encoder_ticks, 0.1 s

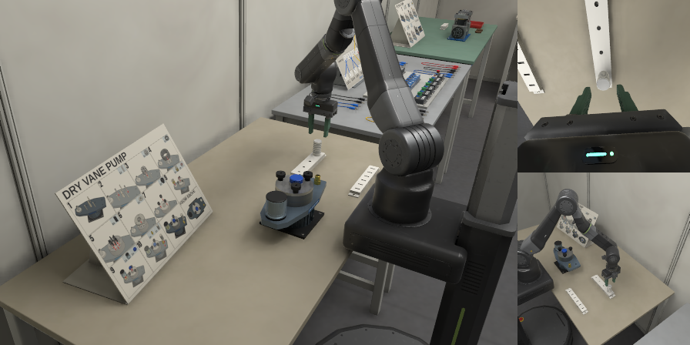R joints 35 48 84 0 48 -124, 449 -351 109, 0 0 -100, 100 -1 0, 48. Torso joints 525. Base. Camera -133 1116 799, 43 -76 -48, -87 -50 1
2445,2591,3007,2046,2594,633,48,525,0,0,2048

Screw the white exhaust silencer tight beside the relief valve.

2445,2595,3008,2046,2589,633,48,525,0,0,2048
